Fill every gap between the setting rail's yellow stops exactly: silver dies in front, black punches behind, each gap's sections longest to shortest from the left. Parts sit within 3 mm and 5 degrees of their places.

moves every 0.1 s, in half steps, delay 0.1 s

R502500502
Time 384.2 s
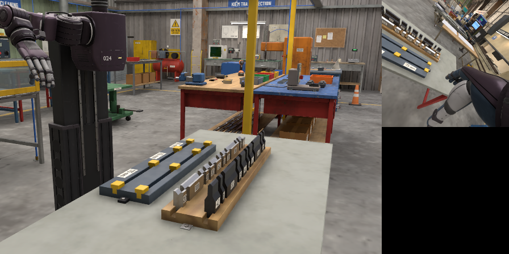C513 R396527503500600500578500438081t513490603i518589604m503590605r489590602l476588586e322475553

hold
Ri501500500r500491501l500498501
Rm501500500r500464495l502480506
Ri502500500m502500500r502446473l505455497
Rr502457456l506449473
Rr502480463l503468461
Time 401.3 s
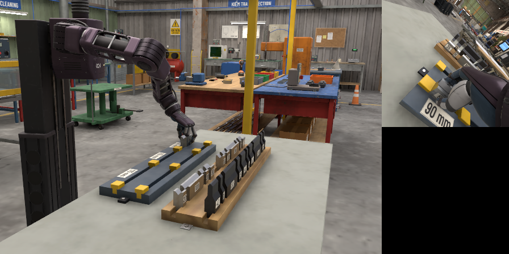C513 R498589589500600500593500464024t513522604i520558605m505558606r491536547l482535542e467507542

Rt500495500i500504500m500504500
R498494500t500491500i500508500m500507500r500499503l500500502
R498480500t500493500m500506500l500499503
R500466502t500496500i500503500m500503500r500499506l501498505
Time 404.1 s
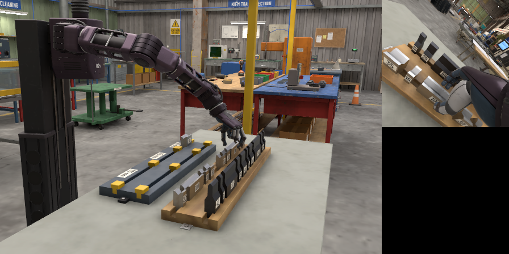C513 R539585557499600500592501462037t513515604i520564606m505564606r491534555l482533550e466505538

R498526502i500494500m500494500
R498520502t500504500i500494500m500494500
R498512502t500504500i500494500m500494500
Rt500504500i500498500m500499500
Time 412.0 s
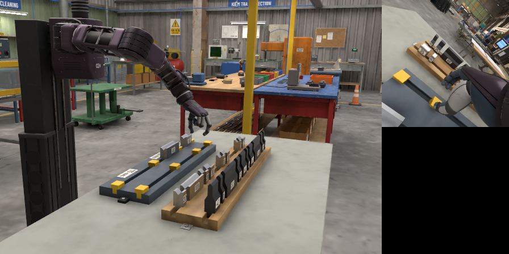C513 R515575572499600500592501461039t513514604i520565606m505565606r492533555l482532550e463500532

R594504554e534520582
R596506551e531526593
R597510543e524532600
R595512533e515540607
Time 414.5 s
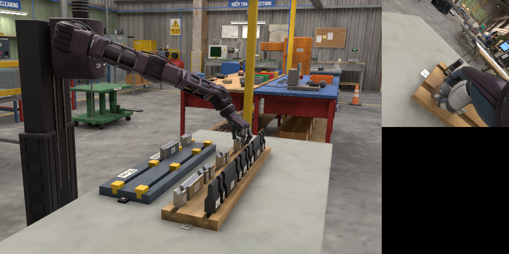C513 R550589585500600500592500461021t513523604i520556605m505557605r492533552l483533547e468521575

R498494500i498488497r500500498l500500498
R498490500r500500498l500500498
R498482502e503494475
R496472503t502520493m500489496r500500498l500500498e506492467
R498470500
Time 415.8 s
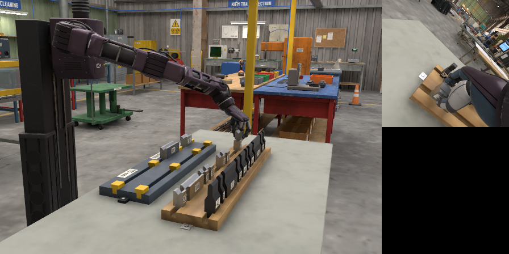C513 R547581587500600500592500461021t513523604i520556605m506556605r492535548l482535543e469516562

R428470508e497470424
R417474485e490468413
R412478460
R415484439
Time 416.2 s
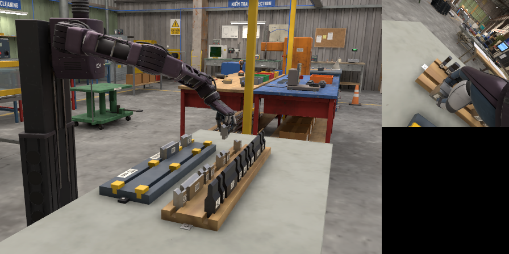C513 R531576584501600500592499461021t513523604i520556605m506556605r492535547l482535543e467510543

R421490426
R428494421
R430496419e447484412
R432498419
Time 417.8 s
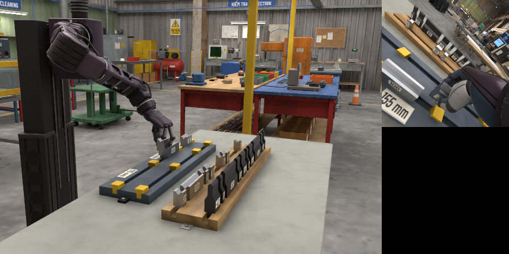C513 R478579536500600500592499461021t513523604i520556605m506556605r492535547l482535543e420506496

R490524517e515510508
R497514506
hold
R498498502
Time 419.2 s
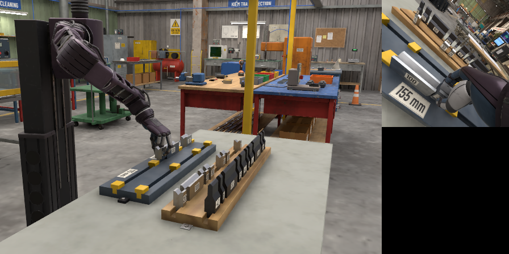C513 R477587539500600500592500461021t513523604i520556605m506556605r492535547l482535543e424510498

R499506504
R501504506
R501502506
R499500506
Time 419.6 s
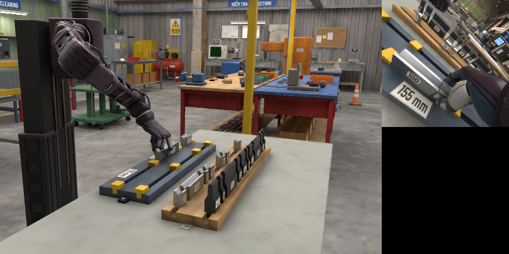C513 R478589540500600500592500460021t513523604i520556605m506556605r492535547l482535543e425511499

R499500504
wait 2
R498500502t502514496i499491498m500493498r500501500
R498498500t501504499i500497499m500498499
Rt500499500i500501500m500501500r500499500
Rt500497500i500503500m500503500r500499500
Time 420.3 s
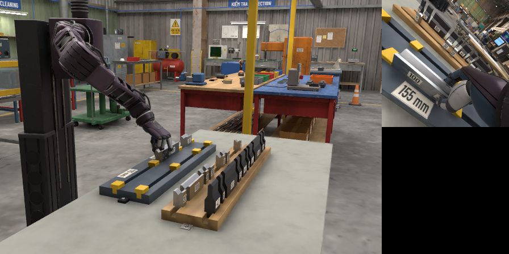C513 R477589540500600500592500461022t513522604i520556606m506557605r492536547l482535543e425511499

Rt500495500i500505500m500505500
R498494502t500492500i500508500m500508500r500499502l501498502
R498478502t500494500i500506500m500506500r500499505l500499504
R500460502m500503500r500500504
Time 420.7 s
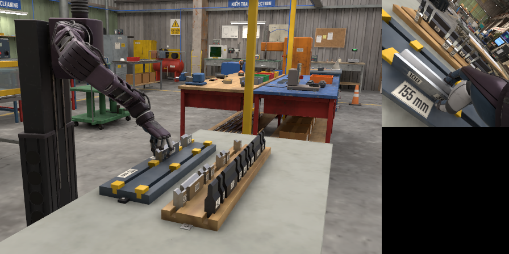C513 R477588540500600500592500461035t513516604i520563606m506564605r492534549l482534544e425510498

R501448496r500500503l500500502
R504444487r500500502l501499504
R513454460
R521470431r500500502l500500503e457466482
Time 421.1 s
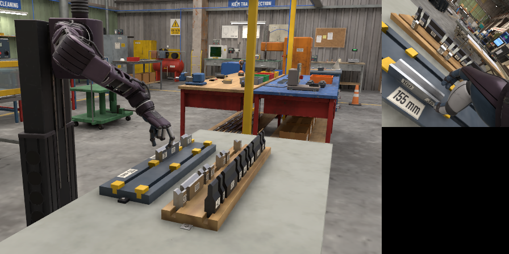C513 R478577538500600500592500461039t513514604i520565606m506565605r492534553l482533548e419505495

R526486410r500500502
R529496401
R530502399
R530502397
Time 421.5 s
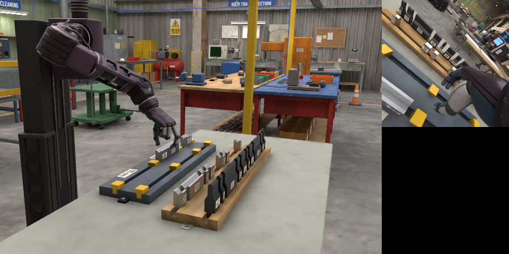C513 R484575517500600500592500461039t513513604i520565606m506565605r492534555l482533550e411501492

R530502397500498498500
R530502397
R532502399
R535504400500500500500e531496506
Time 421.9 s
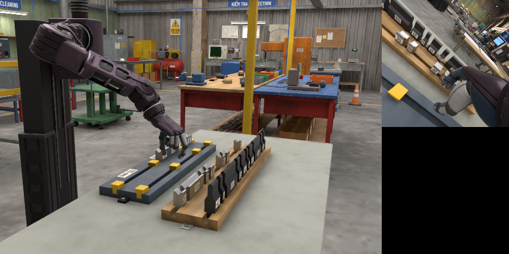C513 R490576494500600500592500462039t513513604i520565606m506565605r492534555l482533550e410500492

R539508406
R547508415
R544510441
R536510467498500498500
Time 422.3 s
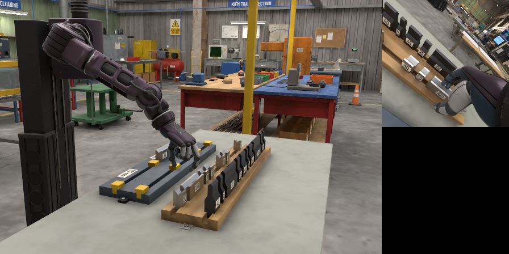C513 R499578475499600501592501462039t513513604i520565606m506565605r492534555l482533550e422501496

R520506487
hold
hold
hold
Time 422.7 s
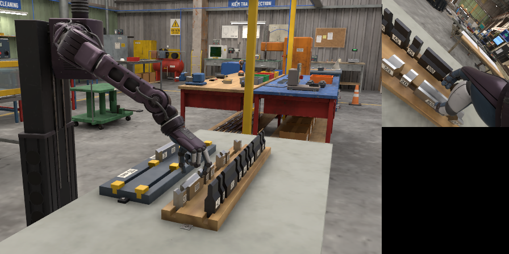C513 R503579471500600500592500462039t513513604i520565606m506565605r492534555l482533550e425503497

R496512503
R496524503
R496528503
R496526503t500505501i500494500m499495500
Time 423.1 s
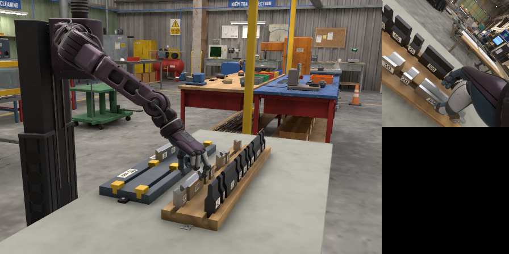C513 R503582471500600500592500462039t513513604i520565606m506565605r492534555l482533550e426505498

R498526502
R499526504t500505500i500494500m500495500
R499520504t500505500i500494500m500495500
R498512502t500505500i500494500m500495500
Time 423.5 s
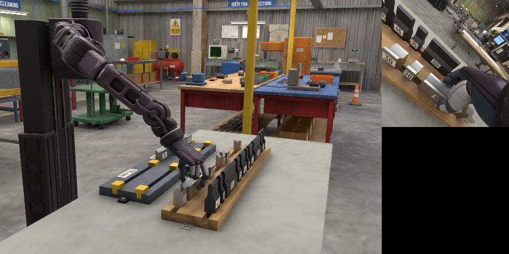C513 R503588471500600500592500462028t513518605i520559606m505560605r492534555l482533550e428509499

Rt500505500i500494500m500495500
Rt500501500i499499500m500494500
R496500503t501512497i499493498m500495498l500500499
Rt502523492i498487495m500490495r500500498l501500498
Rt503532487i498483494m499486493
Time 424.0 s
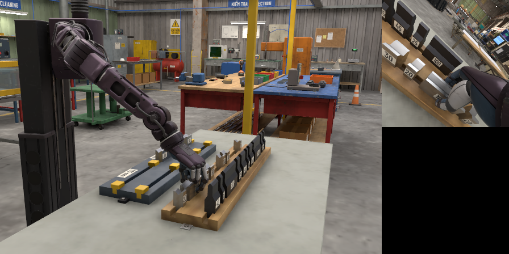C513 R503589471500600500592500462022t513521605i520556606m505556606r492534555l482533550e428510500

Rt503530487r500500497l501500498
Ri497483494l500500498
R499496504r500500498
R499492504r500500498l500500498
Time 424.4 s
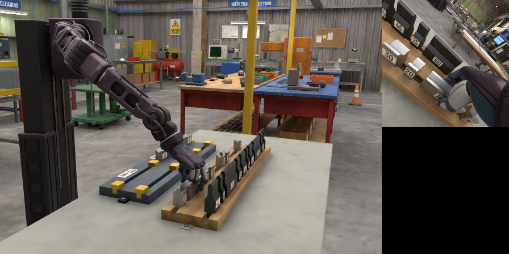C513 R503589471500600500592500462020t513523604i520556606m505556605r492534552l482533547e428510500

R498488502
R496486503r500500498l501501498
R499480504
R499474506r500501498l500500498
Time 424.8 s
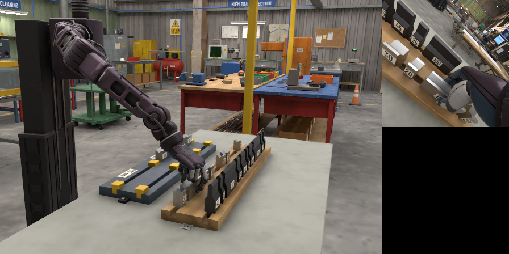C513 R503588471500600500592500462020t512523604i520556606m505556605r492534549l483534545e428509499

R497468505
R497464505e493478493
R499472504
Rr499501499l500501499
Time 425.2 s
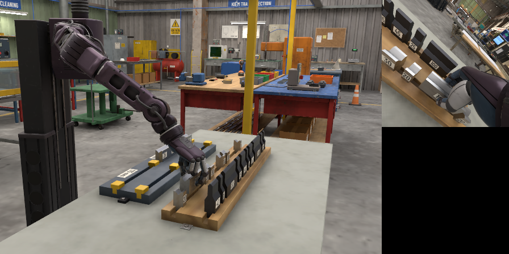C513 R503584471500600500592500462020t512523604i520556606m505556605r492534548l482533544e426505498

R497492505
hold
R495490505
R487486510
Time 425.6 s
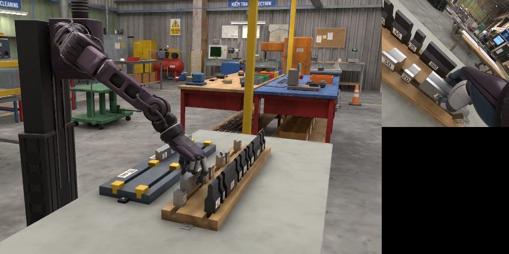C513 R503584471500600500592500462020t512523604i520556606m505556605r491535547l482534543e426505498

R476480515
R461474524
R448472535
R440474551500500502500
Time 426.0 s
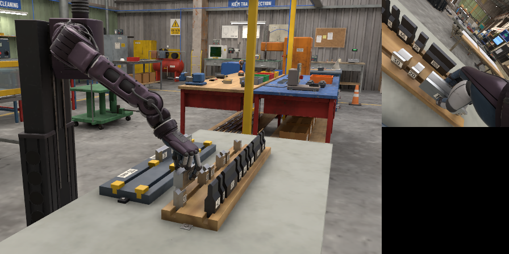C513 R496580475500600500592500462020t512523604i520556606m505556605r491535547l482534543e417501494

R436478563
R439482571
R442488575500498500500
R444494576
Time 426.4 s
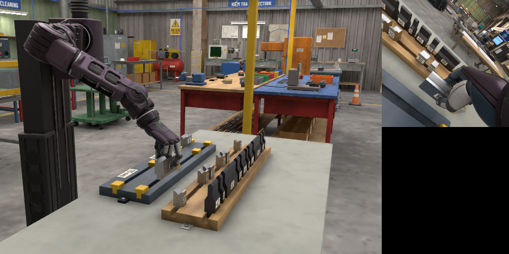C513 R483578489500600499592500462020t512523604i520556606m505556605r491535547l482534543e403499491

R442496579
R442498577
R445502570
R448510560
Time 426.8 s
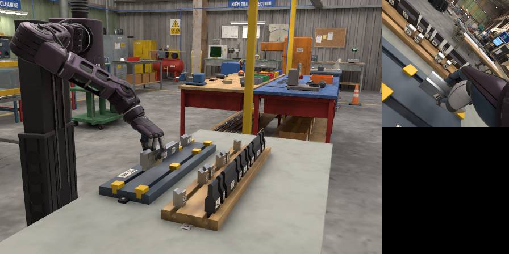C513 R471578505500600500593499462020t512523604i520556606m505556605r491535547l482534543e396499491

R458516544
R473518526
R488518514
R495510507
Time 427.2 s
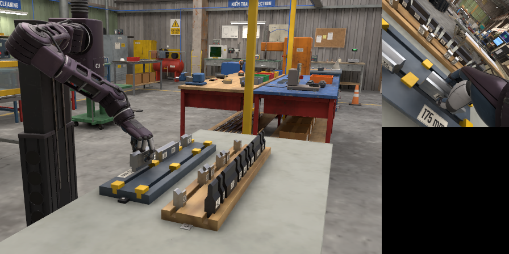C513 R465583511500600500593500462020t512523604i520556606m505556605r491535547l482534543e395500491

hold
hold
hold
R501496504t502529488r500501499l500501500
R503500506
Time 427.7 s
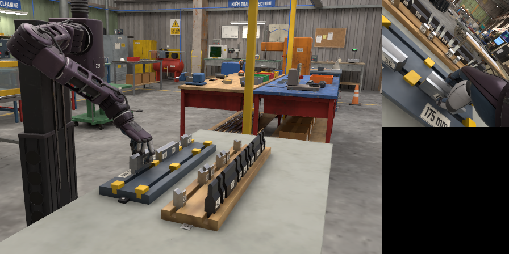C513 R465584511500600500593500462020t512523604i520556606m505556605r491535547l482535543e396501491

R503502508
R501504508
R499506506498500498500
R499506504
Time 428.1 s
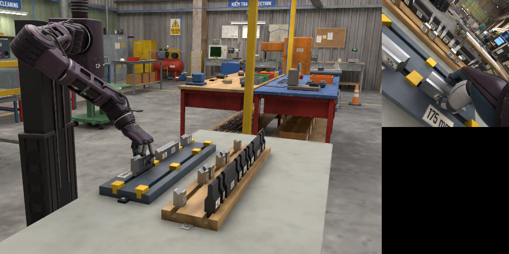C513 R466586512500600500593500462020t512523604i520556606m505556605r491536547l481535543e398501491

R499504504
R499506504
R499504506
R501502508
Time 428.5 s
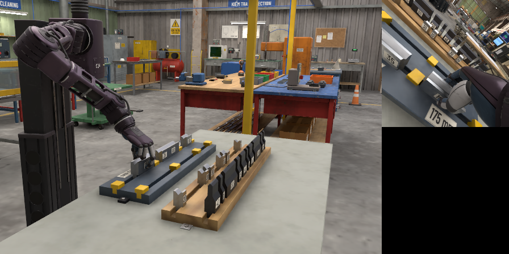C513 R466588512501600500593499462020t512523604i520556606m504556605r491536547l481535543e400502491

R501500508
hold
R498496502
R498496502
hold
